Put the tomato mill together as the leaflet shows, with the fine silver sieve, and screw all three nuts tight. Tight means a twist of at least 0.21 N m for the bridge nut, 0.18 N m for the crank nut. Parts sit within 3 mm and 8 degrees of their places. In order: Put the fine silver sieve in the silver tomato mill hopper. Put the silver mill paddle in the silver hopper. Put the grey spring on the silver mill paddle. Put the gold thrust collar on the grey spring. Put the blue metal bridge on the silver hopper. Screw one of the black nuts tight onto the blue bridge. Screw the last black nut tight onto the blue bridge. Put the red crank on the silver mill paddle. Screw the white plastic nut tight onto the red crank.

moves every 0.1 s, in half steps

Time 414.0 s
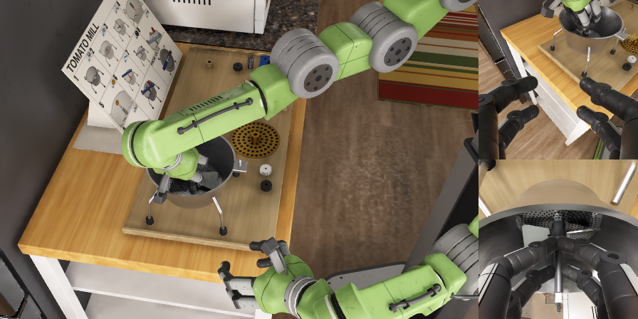C549 R470715435516585549404501529000t518493645i518506644m482511646r482490646e527647440 L500695365449558564578500563044t518530646i518470646m482470646r482530646e592690364

Rt500484502i500517502m500511501r500488501e500506500
Rt500487502m500512501r500487501
Rm500508501r500492501
Ri500503500m500503500r500497500
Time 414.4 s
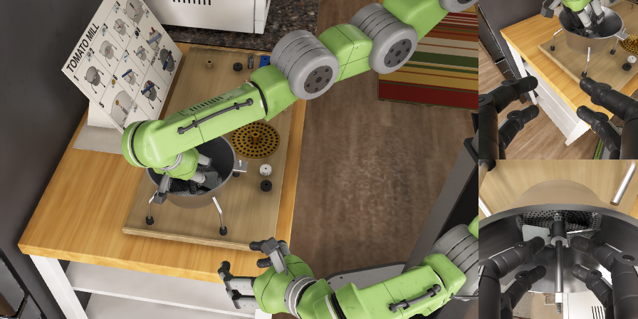C549 R470715435516586549404501529028t518478647i518522647m482522647r482477647e528648440 L500695365449558564578500562044t518530646i518470646m482470646r482530646e592690364

hold
Rr500501500
Re498506500 Le496498499
R504496503
Re498510500 Le498498500
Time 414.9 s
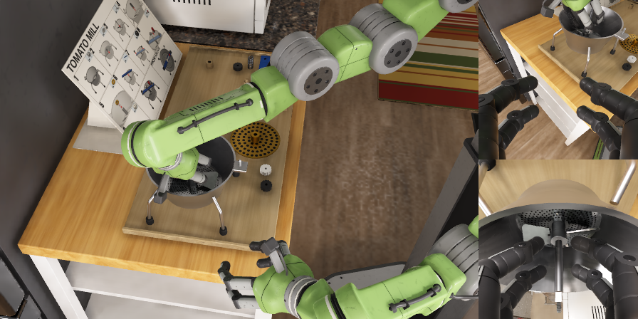C549 R470715435516585549404501529028t518478647i518522647m482522647r482478647e528649440 L500695365449558564578500562044t518530646i518470646m482470646r482530646e592690364

R504484503
R504464503e502492502
R505434509500502502500i500501500r500499500e505478507 Le498500500
R507408519499504504500e510462514 Le498502500
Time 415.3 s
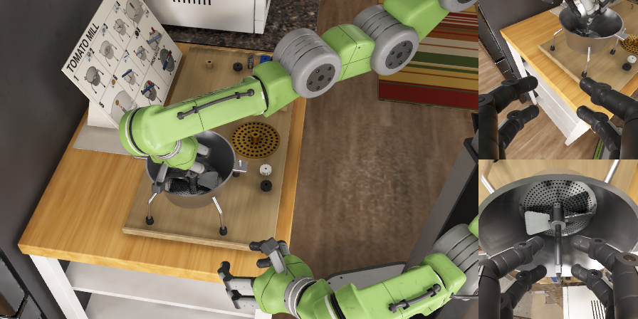C549 R470708435516586549404500530028t518478647i518522647m482522647r482478647e529647441 L500695365449558564578500563044t518530646i518470646m482470646r482530646e592690364

R507410544500510514500
R509438579500518524500
R514464608498524532500
R515476626497528538500
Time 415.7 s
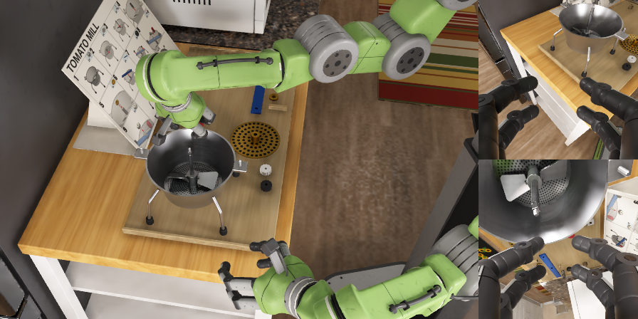C549 R471693452504589546411482542029t518478647i518523647m482522647r482477647e538647451 L500695365449557564578500562044t518530646i518470646m482470646r482530646e592690364

R515482635497530540500
R513486634495532542500e561544570 Le498502500
R512486632493532541500t500499500m500501500
R512486632491532541500
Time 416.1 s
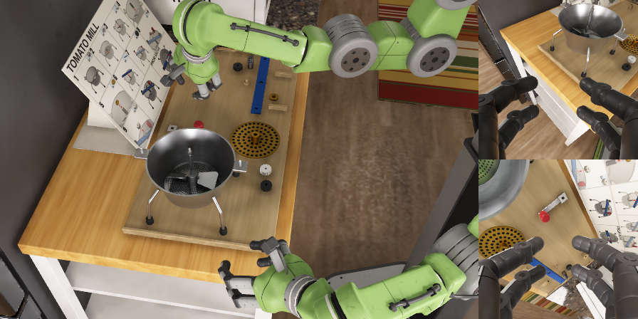C549 R473690480486590541432461562029t518477647i518523647m482523647r482477647e552658466 L500695365449558564578500562044t518530646i518470646m482470646r482530646e591690364

R514486630489530541500e545558555 Le498498500
R516490631489530541500e542558550 Le498496500
R520498631487532540500
R526506628483532542500
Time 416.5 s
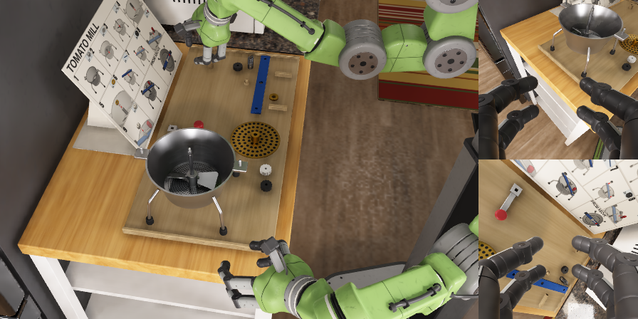C549 R475689508468587537462453580030t518477647i518523647m482523647r482477647e562669478 L500695365449558564578500562044t518530646i518470646m482470646r482530646e591689364

R538522622480532543500
R547540614478532543500
R555554605476530543500
R561568594477528541500
